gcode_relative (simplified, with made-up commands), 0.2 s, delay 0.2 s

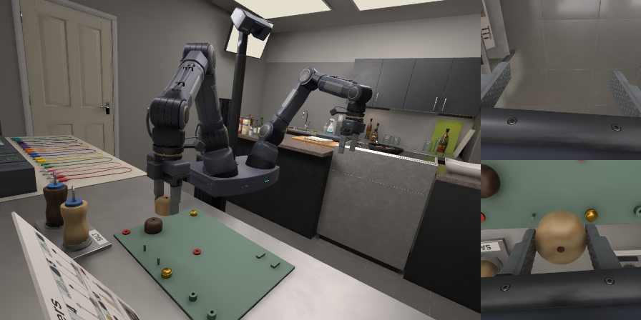R 348 -569 1020, 0 0 -100, 100 10 0, 53. L 483 167 1139, 0 0 -100, 0 100 0, 110. Base. Camera 837 -842 1291, -67 70 -25, 70 70 11

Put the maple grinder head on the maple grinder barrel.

T1 G91 G1 X-29.6 Y-27.3 Z21.8 A-0.1 B-0.3 C1.0 S45.0
